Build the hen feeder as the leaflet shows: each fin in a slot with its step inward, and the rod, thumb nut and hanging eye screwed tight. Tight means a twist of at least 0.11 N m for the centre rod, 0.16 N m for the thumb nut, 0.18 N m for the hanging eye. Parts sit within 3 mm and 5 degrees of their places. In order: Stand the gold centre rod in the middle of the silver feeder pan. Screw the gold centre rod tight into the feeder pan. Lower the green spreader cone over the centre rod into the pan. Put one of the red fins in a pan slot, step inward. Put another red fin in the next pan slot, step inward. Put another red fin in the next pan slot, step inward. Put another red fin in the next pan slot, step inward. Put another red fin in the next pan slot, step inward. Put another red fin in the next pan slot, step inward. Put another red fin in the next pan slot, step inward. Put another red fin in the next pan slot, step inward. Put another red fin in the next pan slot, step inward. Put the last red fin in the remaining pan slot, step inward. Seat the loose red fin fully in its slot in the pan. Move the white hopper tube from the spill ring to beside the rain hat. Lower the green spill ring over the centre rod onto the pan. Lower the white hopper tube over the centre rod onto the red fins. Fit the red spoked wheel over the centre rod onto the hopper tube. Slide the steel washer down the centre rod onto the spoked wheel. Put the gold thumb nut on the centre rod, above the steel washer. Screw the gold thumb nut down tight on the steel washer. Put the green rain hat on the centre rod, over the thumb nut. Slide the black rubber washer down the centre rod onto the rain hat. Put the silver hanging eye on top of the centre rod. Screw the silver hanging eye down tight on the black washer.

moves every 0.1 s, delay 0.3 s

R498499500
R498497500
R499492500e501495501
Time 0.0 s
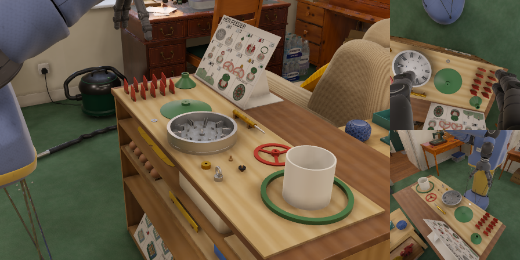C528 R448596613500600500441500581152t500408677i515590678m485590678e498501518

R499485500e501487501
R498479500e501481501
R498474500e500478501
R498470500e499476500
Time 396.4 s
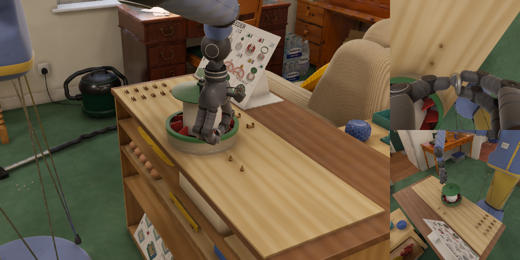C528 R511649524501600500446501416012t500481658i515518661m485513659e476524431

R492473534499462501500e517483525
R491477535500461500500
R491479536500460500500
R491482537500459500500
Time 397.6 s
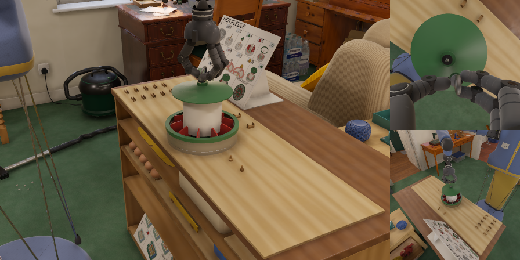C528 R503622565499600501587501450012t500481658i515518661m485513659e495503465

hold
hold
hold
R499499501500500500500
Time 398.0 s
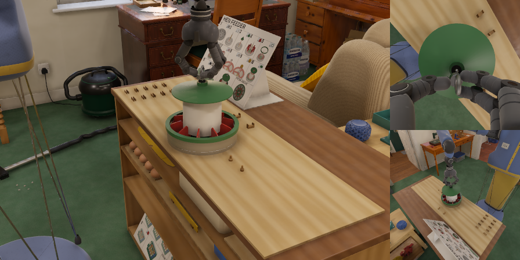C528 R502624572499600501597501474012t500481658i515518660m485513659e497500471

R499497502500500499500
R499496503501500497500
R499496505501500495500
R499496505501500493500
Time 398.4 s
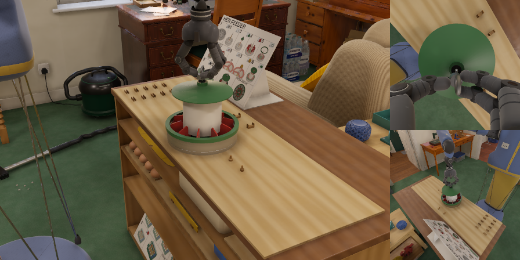C528 R502623572499600501597501474012t500481658i515518660m485513659e497501471

R500497506501500492500
R500498506501500493500
R499501504500500495500i500491495m500499500
R499503502500500497500
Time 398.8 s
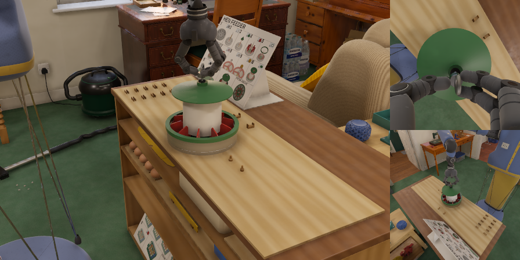C528 R502623573505600502596496474012t500481658i515518660m485513659e497500471

R499504501
R498504501
R498504501
R499504501
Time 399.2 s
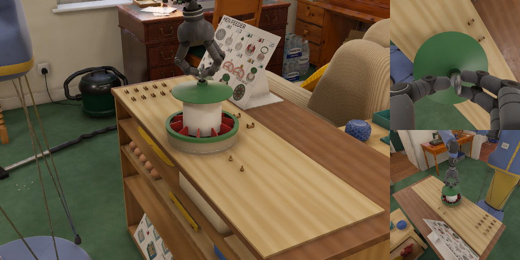C528 R503624575513599503596488474012t500481658i515518660m485513659e498500473

R499502501
R499498501
hold
hold
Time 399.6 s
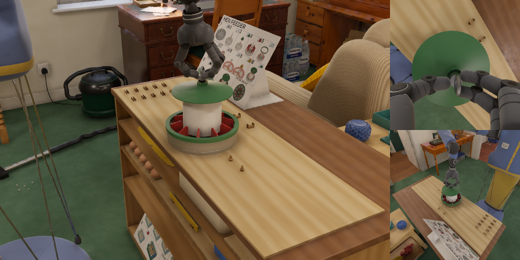C528 R503625575513599503596488474012t500481658i515518660m485513659e499501474

hold
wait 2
R499498501500508500500
R499498501500518502500
R499499502500529503500
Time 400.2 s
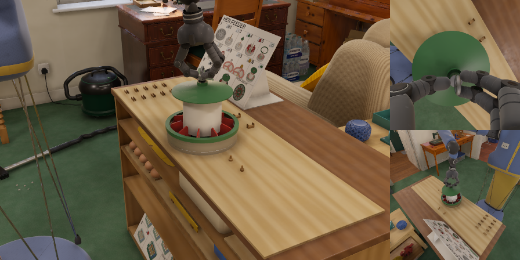C528 R503625575513599503596488474012t500481658i515518660m485513659e499501473

R499499502500537504500e504503509
R499499502501545505500
R499499502502550505500e501505501
R500499501503551505500
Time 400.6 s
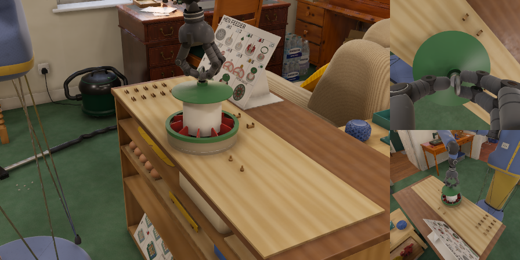C528 R503625575511599500587490452012t500480658i515518660m485512659e500502476

R500499501504551504500
R500499501503552503500e499512491
R500499501501550501500
R500499502500549500500e501507498
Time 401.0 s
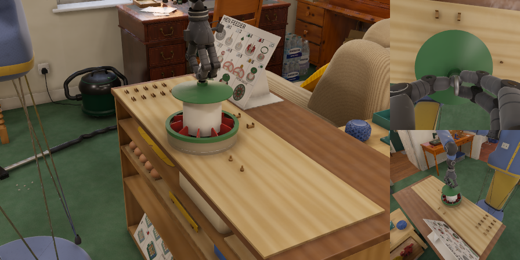C528 R503625575503600498537497407012t500480658i515518659m485513659e500503477

R500499501500549500500
R500499501501550500500e499506496
R500500500501549499500
R500500500500550499500
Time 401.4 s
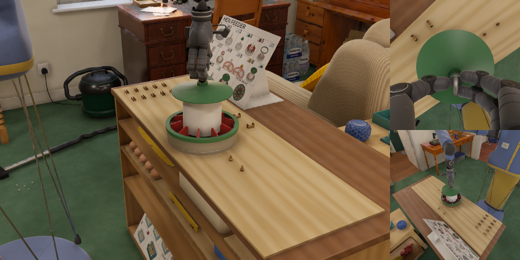C528 R503625576500600499465499406012t500481658i515517660m485513660e500507475

R500500500500550500500e500506498
R500500500500549500500
R500500500500549500500
R500500499500549500500e499506495
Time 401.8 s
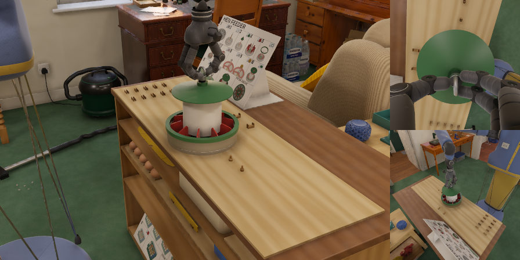C528 R503625576501600499412500453012t500481658i515517660m485513660e500509474

R499500499500549500500e499496499
R499500499500548499500e499491501
R499500500500548499500e499494497
R499500499501549500500
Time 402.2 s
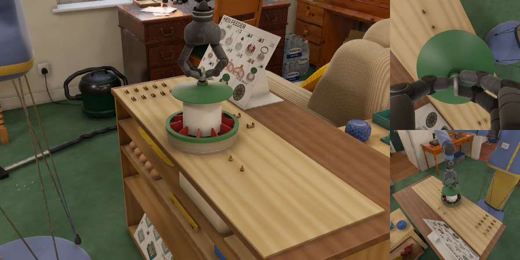C528 R504625576500600499403500523012t500481658i515518660m485514660e500511474

R499500499501549500500
R499500499500549500500e500507498
R498500499500549500500
R498500500500550500500e499504496
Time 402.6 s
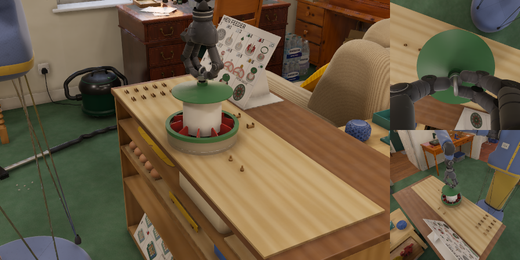C528 R504625575500600499441500581012t500481658i515518659m485514660e500508474

R498500499500549500500
R498500500500548500500e499495500
R498500500500547500500i500492496m500497498e499490501
R498500500500548500500
